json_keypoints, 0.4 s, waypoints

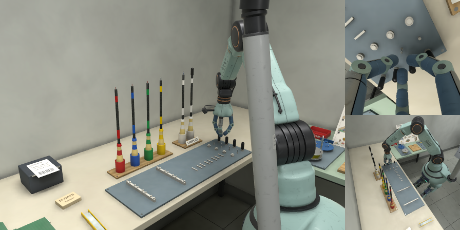R 388 -300 75, 0 1 -100, 42 -91 -1, 15, tips 0 -16 147, 14 8 147, -13 7 146. Base. Camera -343 762 603, 67 -67 -33, -71 -71 1
{"arm": {"points": [388.0, -300.3, 194.7, 380.3, -283.7, 74.8, 395.1, -315.6, 74.6], "thumb": [0.0, -15.6, 146.8], "index": [13.9, 7.5, 146.6], "middle": [-13.4, 7.3, 146.2]}, "base": [0.0, 0.0, 0.000]}

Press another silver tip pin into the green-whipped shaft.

{"arm": {"points": [385.5, -302.3, 179.7, 377.8, -285.9, 59.7, 392.5, -318.6, 59.7], "index": [14.0, 7.6, 146.6], "middle": [-13.5, 7.4, 146.1]}, "base": [-0.2, -0.1, 0.000]}
